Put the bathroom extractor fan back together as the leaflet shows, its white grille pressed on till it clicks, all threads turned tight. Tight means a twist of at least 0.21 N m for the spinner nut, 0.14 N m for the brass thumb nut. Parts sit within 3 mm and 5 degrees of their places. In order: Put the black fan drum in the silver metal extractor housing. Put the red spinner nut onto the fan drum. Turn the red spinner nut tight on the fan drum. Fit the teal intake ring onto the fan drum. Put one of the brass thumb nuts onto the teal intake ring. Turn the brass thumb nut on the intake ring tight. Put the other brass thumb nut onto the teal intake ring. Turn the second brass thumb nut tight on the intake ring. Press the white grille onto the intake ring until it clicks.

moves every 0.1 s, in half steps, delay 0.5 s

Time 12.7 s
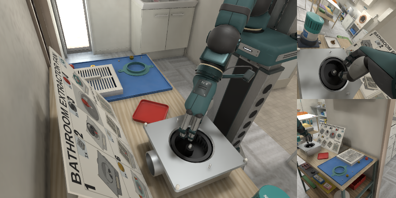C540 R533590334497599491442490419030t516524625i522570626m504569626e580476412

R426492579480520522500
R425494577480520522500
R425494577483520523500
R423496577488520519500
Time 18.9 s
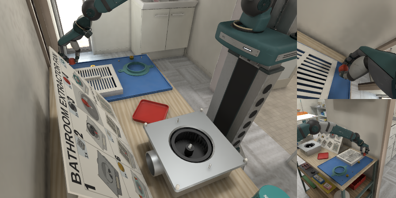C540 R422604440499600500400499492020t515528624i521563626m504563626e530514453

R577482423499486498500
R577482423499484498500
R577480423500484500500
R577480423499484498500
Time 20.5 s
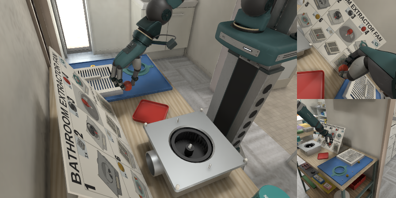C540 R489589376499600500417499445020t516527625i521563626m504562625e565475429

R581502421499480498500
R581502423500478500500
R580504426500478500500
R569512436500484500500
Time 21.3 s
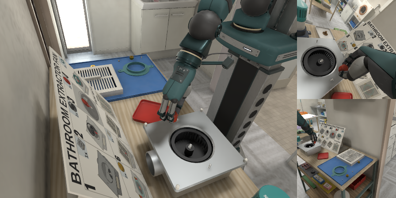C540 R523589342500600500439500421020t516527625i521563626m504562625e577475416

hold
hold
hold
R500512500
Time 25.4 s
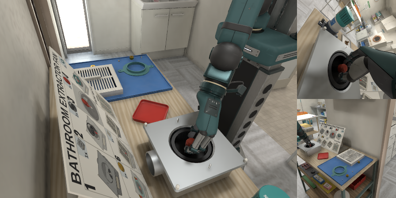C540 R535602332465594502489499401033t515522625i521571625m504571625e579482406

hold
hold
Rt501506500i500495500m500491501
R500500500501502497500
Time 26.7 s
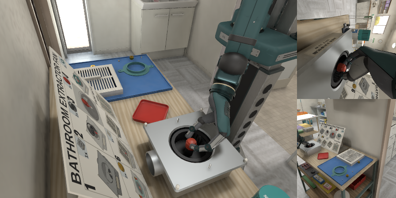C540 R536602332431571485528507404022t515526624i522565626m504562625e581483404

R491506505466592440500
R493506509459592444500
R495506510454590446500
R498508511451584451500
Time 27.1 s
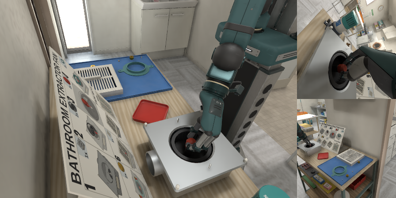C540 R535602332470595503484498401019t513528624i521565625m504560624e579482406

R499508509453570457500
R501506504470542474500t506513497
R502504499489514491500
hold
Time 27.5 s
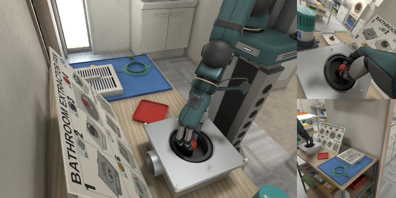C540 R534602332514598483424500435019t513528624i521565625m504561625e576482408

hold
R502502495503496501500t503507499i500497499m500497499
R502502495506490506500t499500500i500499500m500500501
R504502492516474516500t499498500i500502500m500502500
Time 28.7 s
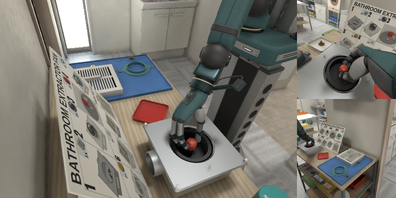C540 R534602332520593470413503451029t513523624i521568625m504568625e576482408

R516502503512420576500
R513504506506434572500
R508504506502452561500
R503502503500474536500
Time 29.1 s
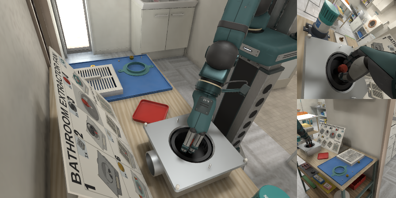C540 R535602332485599503464497407033t515522624i521571625m504571625e578482406

R501502502
hold
R498500501500500500500
hold
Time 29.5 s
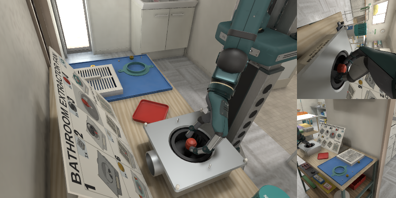C540 R536602332436576489523505403033t515522624i521571625m504571625e581482405

Rt500505500i500495500m500495500
Ri500490500
R500500500499502498500t500505500i500496500m500495500
R500500500501504496500t500505500i500501500m500495500
R498500501501506491500t501503499i500498499m500499499
R497498499500514481500t501507498i500493499m500499499
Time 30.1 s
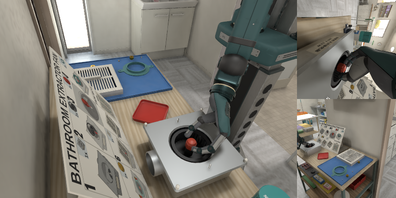C540 R536602332427565481533509406033t515522624i521571625m504570625e581483403

R496498495499526466500t501508497i500493498
R492498494498544446500t501506499i500495499
R488496496495564430500t503508499m500499500
R488498496489578425500i499495499
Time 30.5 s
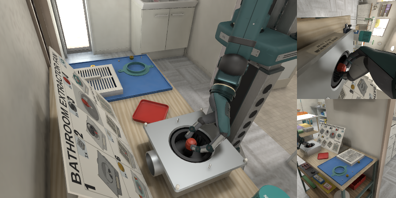C540 R536602332428566481532509406023t515527625i521566625m504564625e581483404

R487500498482586430500
R488500502473590435500t504509498i499494499
R489500506465592440500t504510497i500493498m500498499
R490502508459592444500t504511497i500492498
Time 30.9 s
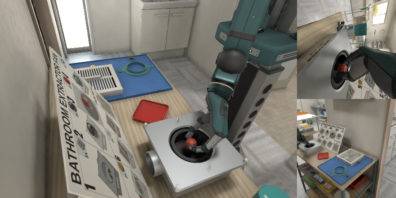C540 R535602332445583494513502401021t513527624i521565625m504563625e581482405

R493502509454590448500t504512497i500491497
R495504510449582452500
R498504511451572458500t505513497
R500500506470542474500
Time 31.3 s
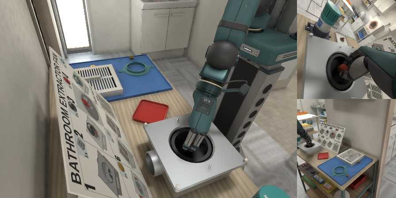C540 R534602332496600500451498413021t513528624i521565625m504563625e578482406

R500498500489514491500
R500498500
hold
R499498498501498502500t505510498i499494499
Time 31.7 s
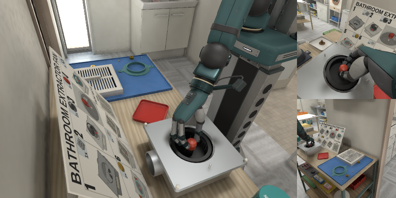C540 R534602332523589460408506462020t513528624i522564625m504563624e576482408

R501498497503496503500t502503500i500498500m500499500
R501498497506490506500t500499500i500501500m500501500
R500498494518476515500t500497499i500503499m500504500
R501496491527460524500t500496499i500505499m500506500
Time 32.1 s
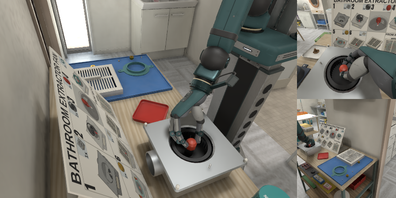C540 R534602333523579444403514480021t513528624i522564625m504564624e575483408

R505496490538438537500t500497500i500504500m500504500
R507496489546420548500i500503500
R507498489544412553500t501499501m500501501
R509500490541410556500t502500500i500501500m500502501
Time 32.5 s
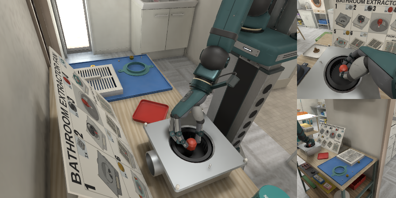C540 R534602333523582447404512476022t513526625i522565626m504563624e575483408

R513500494534410560500
R515500499525410565500
R516502503517414573500
R514502504512420576500
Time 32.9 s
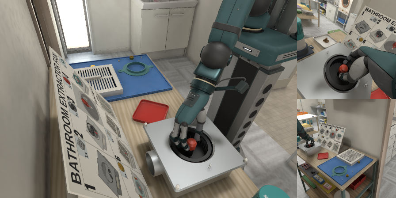C540 R534602332515597481422500437031t513522624i522569625m504569624e576482407

R510504505506434572500
R508504506502452561500
R506502504500474536500
hold
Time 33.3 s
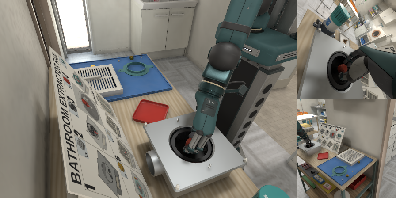C540 R535602332472596503481498402033t514522624i522570625m504570625e579482406

hold
R498500501
R498500501500500500500
hold
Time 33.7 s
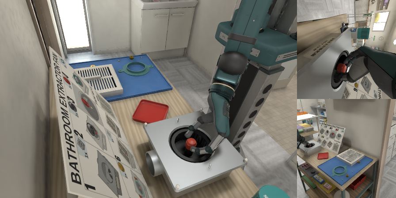C540 R536602332430569483530507405033t515522624i522570625m504571625e581483404

Rt500510500i499491500m500495500
R500500500499502498500
R500500500501502496500t500504500i500496500m500495500
R499500498501504496500t501498500i500502500m500495500
R497500499500510487500t501503499i500497499m501500500
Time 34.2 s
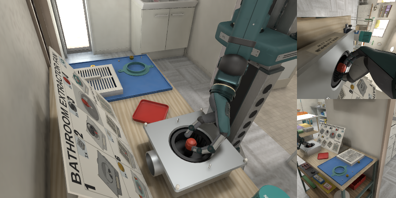C540 R536602332427565480533509406033t515522624i522570625m504571625e581483403

R495498498502518474500t501509498i500494499m500500499
R494496496499534456500t502514497i500490498m500499499
R490496495497556436500t503515497m500497499
R488498496492572427500i499490497
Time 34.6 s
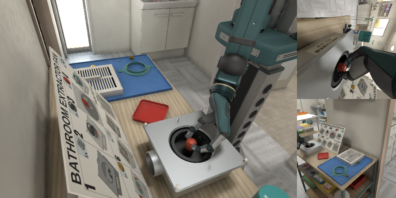C540 R536602332428566481532508406023t514527625i521566626m504565625e581483403

R488498496485582427500
R487500498476588432500
R488502502470592438500t506513497
R489502506463592443500
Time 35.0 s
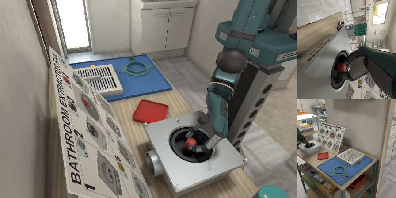C540 R535602332445583494513502401021t512528624i522565626m504564624e581482405

R493504509456592445500
R495504510451586449500
R497506510450580454500
R498504507460558465500
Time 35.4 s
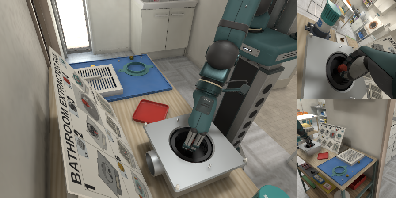C540 R534602332495600500451498413019t512529624i522564626m504562624e578482406

R499502503480526486500
Rt507514496
R499498498498500501500
hold
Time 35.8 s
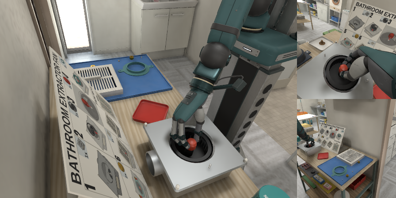C540 R534602333523589460408507462020t512528624i521564625m504563624e576482408

R501498497501498502500t503507499i500496499m500499500
R501498497503494503500t499500500i500501500m500501500
R501498496512484511500t500498500i500502500m500503500
R501498491522468520500t500496500i500504500m500505500
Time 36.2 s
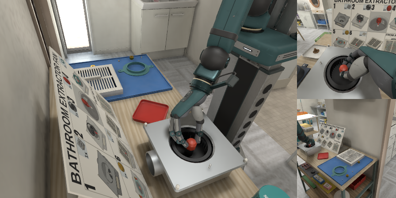C540 R534602333523580444403513479021t513528625i521564625m504564624e575483408

R502498489534448531500t501495500i500506500m500506501
R505498490543428544500t502496500m500504501
R507496489546414552500t502499500
R509496490542410555500
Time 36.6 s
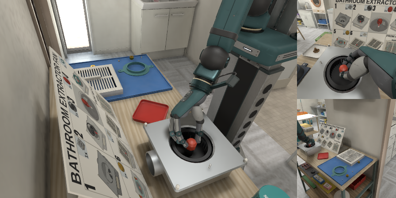C540 R534602333523582447404512476023t512526625i522565626m504564624e575483408

R513498494537410557500m500501500
R513500495530410562500t501501500
R513502500522412569500
R514502504514416576500
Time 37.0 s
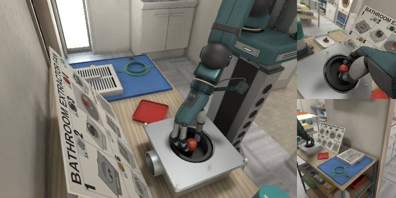C540 R534603332515597481422499437034t514521625i522571625m504570625e576482407

R515504506509428575500
R510504505503442569500
R506504504500462549500
R503502503499484522500
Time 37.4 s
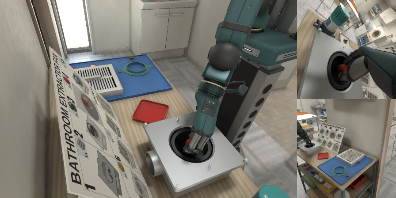C540 R535602332472596503481498402033t515522625i522571626m504571625e579482406

hold
R498500501500500500500
R498500501
Rt500506500i500495500m500495500
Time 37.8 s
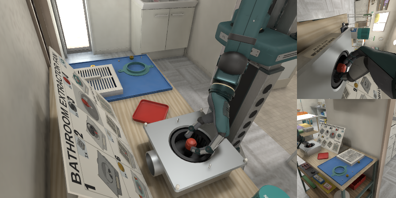C540 R536602332430569483530507405033t515523625i522571626m504571625e581483404

hold
R500500500501502496500t500506500i500494500m500495500
R499500498502504493500t500501500i500494500m500495500
R497498499502510487500t500502499i500499500m500498500
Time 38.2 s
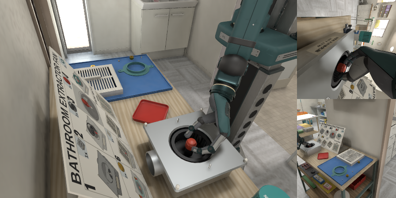C540 R536602332427565480533509406033t515523625i522571626m504571625e581484403

R495498498500518475500t501507498i499497499
R492498496498534456500t501513497i499494498m500499499
R490496495497556436500t502513497i499493498
R487496494492572427500t503514497i500492498
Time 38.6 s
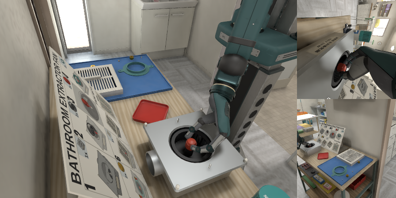C540 R536602332428567481532508406024t515527625i522566626m504566625e581483403

R488498496486582429500i500491497m500499499
R487500498476588432500
R488502502470592438500
R489502506463592443500t506513496
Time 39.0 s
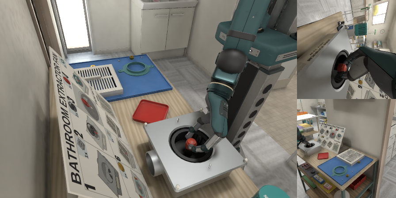C540 R535602332445583494513502401021t513528624i521565626m504563625e581482405

R492502507456590445500
R494504508451588449500
R495504510450580454500
R498502507460558465500
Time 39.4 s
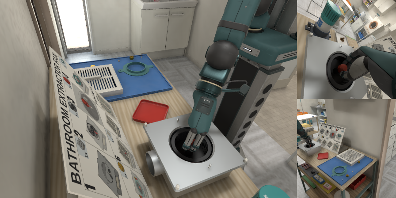C540 R534602332495600500451498413020t512529624i522564625m504563624e578482406

R499500503480526484500
hold
R499498498498500501500t507514497i499493498m500497500
hold
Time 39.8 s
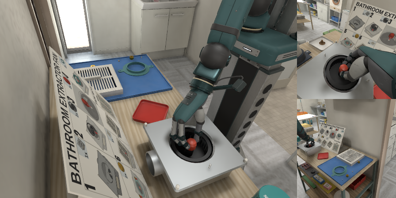C540 R534603333523589460408507462020t513528624i522564625m504563624e576482408

hold
R499498498503496501500t503507498i499496499m500499499
R501498496506490506500t499500500i501500500m500501500
R500498494516476516500t499498500i500502500m500503500
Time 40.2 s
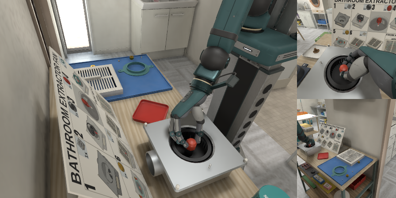C540 R534603333523580445403513479021t513528624i522564625m504564624e575483408

R501496491527458524500t500497500i500505500m500505501
R504496488538438537500t500497499m500504500
R506496487546420548500
R507498489544412553500m500501500
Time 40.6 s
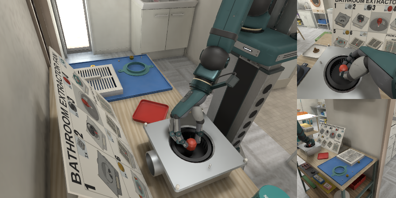C540 R534603333523581446403513477021t513527624i521564625m504563624e575483408

R510498492539410556500t501499500i500501500m500502501
R513500495534410560500t502500500
R514500497527410565500t502500501
R513502502519414572500
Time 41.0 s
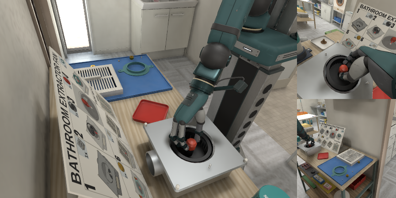C540 R534602332518595475417501444030t513524624i522569625m504568624e576482408

R514502504512420576500
R513504506505436570500i500501500m500501500
R510504505500452561500
R503502503500474536500
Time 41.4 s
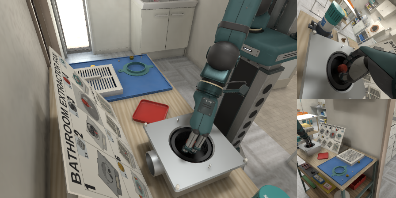C540 R534602332479598504473498404032t514523624i522570625m504570625e578482406

R501502502500492513500
hold
hold
Rt500506499i500495500m500495500
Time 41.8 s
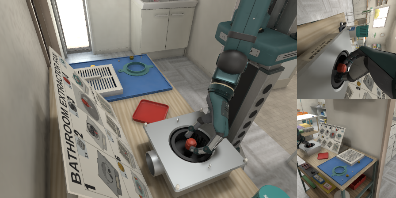C540 R536602332433573486526506404033t515523625i522571625m504571625e581482404

R498500501501502497500i500490500m500490500
R498498501501504496500t500505500i500496500m500495500
R499498498499506492500t500499500i499500500m500495500
R497498499502514480500t501503499i499497499m500501500
R495498498501526466500t501508498i499494498m501499499
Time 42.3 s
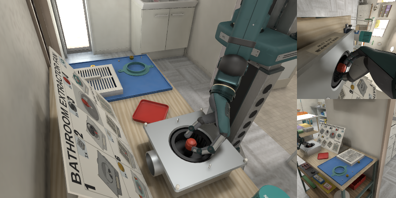C540 R536602332427565480533509406033t515523625i522571625m504571625e581484403

R492498496498546446500t501507499i500495499
R490496495495564430500i500495499
R488496496488578428500t503506499
R487500498480586431500t504507499i500494499
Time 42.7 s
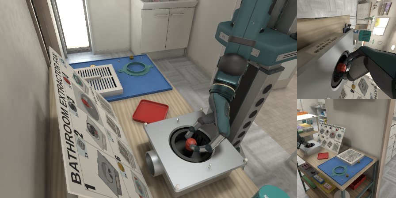C540 R536602332429568482531508405023t515526625i521566625m504563625e581483404

R488500502473590435500t504509498m500499500
R489500506466592440500t503510498i499494499
R490502508459592444500t503511497i499493498m500498499
R493502511454588448500t503512497i499492497m500497499
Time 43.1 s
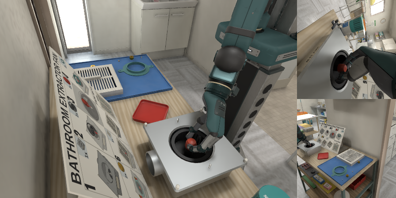C540 R535602332457590500499500400021t513527624i521565625m505563624e580482405

R494504513451582451500
R496504512453572457500
R498502507470542474500t503510498i500494499
R499500503489514491500t503511497i500493498
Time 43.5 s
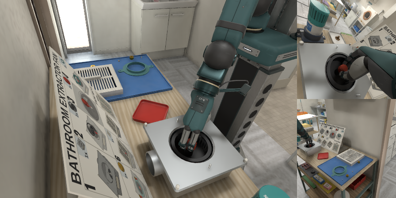C540 R534602332506600493436498423021t514528624i521564626m505563624e577482407

Rt504513497
hold
Rt503510498i499495499
R500498500503496501500t501503500i500499500m500499500
